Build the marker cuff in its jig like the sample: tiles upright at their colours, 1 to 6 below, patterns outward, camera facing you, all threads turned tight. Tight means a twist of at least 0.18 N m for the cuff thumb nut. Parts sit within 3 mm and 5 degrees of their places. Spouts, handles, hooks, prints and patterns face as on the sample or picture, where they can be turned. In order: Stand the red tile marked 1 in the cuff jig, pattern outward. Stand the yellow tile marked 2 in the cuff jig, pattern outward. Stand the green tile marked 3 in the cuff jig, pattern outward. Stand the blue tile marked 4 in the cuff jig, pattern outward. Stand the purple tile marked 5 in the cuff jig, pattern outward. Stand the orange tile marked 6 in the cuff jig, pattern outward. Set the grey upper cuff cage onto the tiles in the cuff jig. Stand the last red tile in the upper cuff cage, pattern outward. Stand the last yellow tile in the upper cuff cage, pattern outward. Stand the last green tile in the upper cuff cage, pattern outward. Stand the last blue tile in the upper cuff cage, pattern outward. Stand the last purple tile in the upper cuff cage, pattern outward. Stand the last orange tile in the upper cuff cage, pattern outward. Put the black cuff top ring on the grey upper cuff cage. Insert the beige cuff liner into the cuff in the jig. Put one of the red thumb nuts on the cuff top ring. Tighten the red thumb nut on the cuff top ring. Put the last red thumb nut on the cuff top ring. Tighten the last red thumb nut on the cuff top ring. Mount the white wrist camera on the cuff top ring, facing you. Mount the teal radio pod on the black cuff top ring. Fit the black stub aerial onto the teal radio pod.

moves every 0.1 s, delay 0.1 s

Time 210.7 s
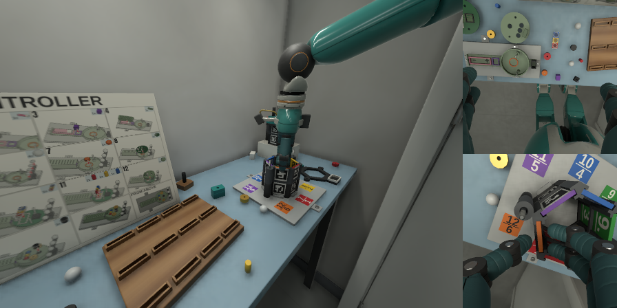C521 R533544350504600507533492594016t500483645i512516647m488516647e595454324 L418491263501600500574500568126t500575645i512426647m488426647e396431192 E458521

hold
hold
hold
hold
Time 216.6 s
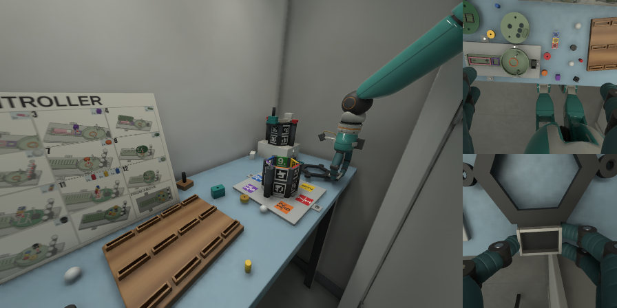C521 R590563373501600500574499567038t500472645i512528647m488528646e605456318 L418491263501600500574500568126t500575645i512426647m488426647e396431192 E458521

R492449495
R486450491
R479454486
R471461482
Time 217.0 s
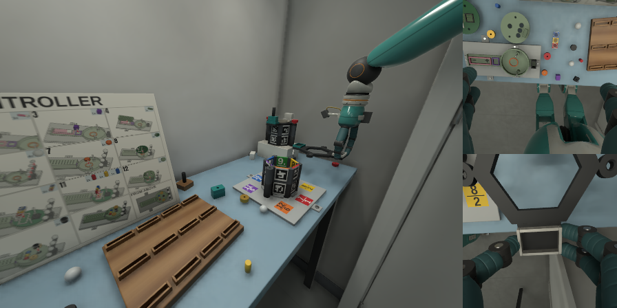C521 R586541370501600500574499567038t500472645i512528647m488528646e610447309 L418491263501600500574500568126t500575645i512426647m488426647e396431192 E458521

R463473478
R458484475
R455494473
R454501472
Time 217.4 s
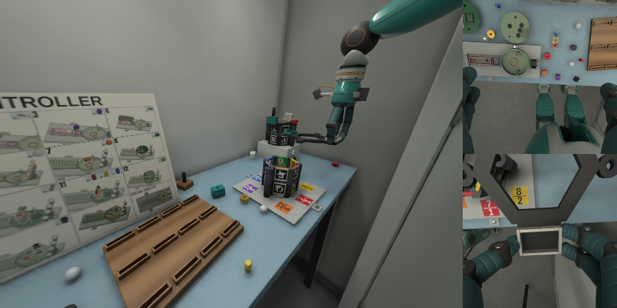C521 R570528361501600500575499567038t500472645i512528647m488528646e612443305 L418491263501600500574500568126t500575645i512426647m488426647e396431192 E458521

R456506473
R460509476
R473514484
R487516493
